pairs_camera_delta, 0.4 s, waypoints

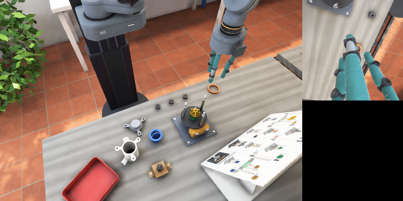R 256 -105 728, 4 59 81, -99 -7 10, 50. Base. Camera 1581, -4 -58 -81

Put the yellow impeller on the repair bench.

position x=-65 y=+75 z=-56 rotation rx=+0.1 ry=-0.3 rz=+0.3 grip=-20 | base forward=+0 left=+0 turn_left=+0.0
